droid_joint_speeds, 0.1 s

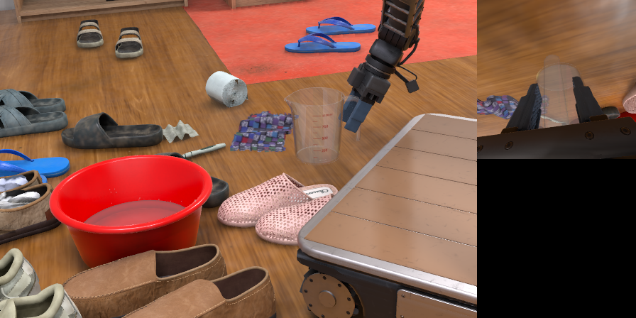R joints 69 16 -3 36 32 -63 -123, 543 -305 79, 37 29 -88, -63 78 0, 46. Torso joints 28. Camera -28 1005 657, 50 -75 -42, -84 -53 -5

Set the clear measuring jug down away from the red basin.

[0.08, -0.16, 0.00, 0.43, -0.10, -0.26, 0.11, 0.09, 0.000]
